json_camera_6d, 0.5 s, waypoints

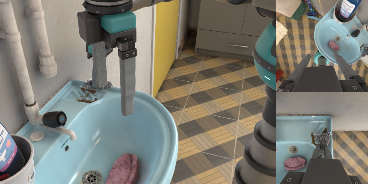R -126 -32 913, -17 77 61, 42 -50 75, 14. L -39 0 472, 0 83 56, -51 -48 71, 80. Camera 1365, 0 -83 -56
{"right": {"position": [-0.126, -0.032, 0.913], "rotation": [-0.892, -0.384, 0.239, 0.420, -0.504, 0.755], "gripper": 0.014}, "left": {"position": [-0.039, 0.000, 0.472], "rotation": [-0.858, 0.288, -0.425, -0.513, -0.483, 0.710], "gripper": 0.080}}

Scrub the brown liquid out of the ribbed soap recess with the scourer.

{"right": {"position": [-0.126, -0.024, 0.922], "rotation": [-0.892, -0.385, 0.239, 0.420, -0.505, 0.754], "gripper": 0.011}, "left": {"position": [-0.039, 0.001, 0.472], "rotation": [-0.858, 0.288, -0.425, -0.513, -0.483, 0.710], "gripper": 0.080}}
